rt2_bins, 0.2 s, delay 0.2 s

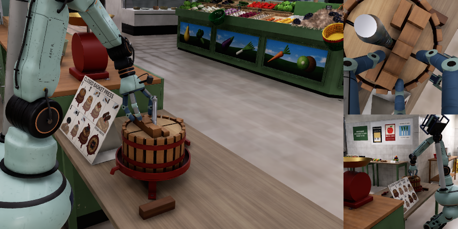R 326 79 251, 20 -36 -91, -98 -9 -17, 64, tips 0 -38 146, 32 19 146, -39 19 148. Base. Camera -83 -974 701, 42 83 -37, 90 -44 4

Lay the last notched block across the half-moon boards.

0 144 158 141 163 112 108 144 128 128 128 128 128 128 128 128 128 128 128 128
